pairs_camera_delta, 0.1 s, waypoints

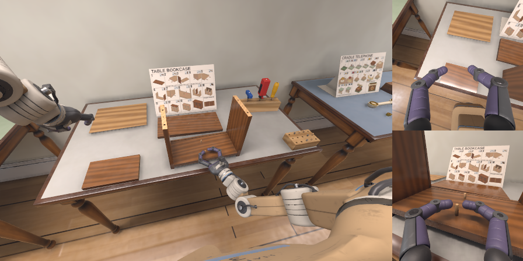R 44 95 762, -51 -60 61, 86 -36 37, 16, tips 0 -17 130, 0 16 131. L -396 -16 512, -31 16 94, 88 -33 35, 40, tips 0 29 146, 0 -28 146. Base. Head -24 44. Camera 662, 0 -72 -70

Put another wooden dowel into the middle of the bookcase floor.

R: position x=+1 y=-1 z=+0 rotation rx=-0.2 ry=-0.1 rz=-0.3 grip=+1 thumb thumb_x=+0 thumb_y=-1 thumb_z=+0 index index_x=+0 index_y=+1 index_z=+0 | L: position x=+0 y=+0 z=+0 rotation rx=+0.0 ry=+0.0 rz=+0.0 grip=+1 thumb thumb_x=+0 thumb_y=+0 thumb_z=+0 index index_x=+0 index_y=-1 index_z=+0 | base forward=+0 left=+0 turn_left=+0.1 | head pan=+0.8 tilt=+0.0
